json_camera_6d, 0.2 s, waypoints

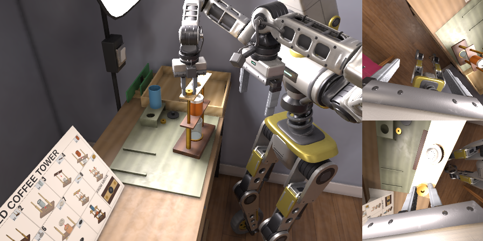R 29 -106 1067, 1 80 60, 99 -11 13, 27. L 194 -56 765, 1 80 60, -37 -56 74, 110. Base. Camera 1664, -1 -80 -60
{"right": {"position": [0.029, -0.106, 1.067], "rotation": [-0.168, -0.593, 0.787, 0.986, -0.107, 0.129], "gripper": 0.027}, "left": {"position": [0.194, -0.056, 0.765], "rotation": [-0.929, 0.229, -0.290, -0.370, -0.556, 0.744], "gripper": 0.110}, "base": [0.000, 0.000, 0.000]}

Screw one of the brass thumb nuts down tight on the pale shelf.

{"right": {"position": [0.029, -0.106, 1.067], "rotation": [-0.401, -0.550, 0.733, 0.916, -0.247, 0.316], "gripper": 0.042}, "left": {"position": [0.194, -0.056, 0.765], "rotation": [-0.929, 0.228, -0.291, -0.370, -0.556, 0.744], "gripper": 0.110}, "base": [0.000, 0.000, 0.000]}
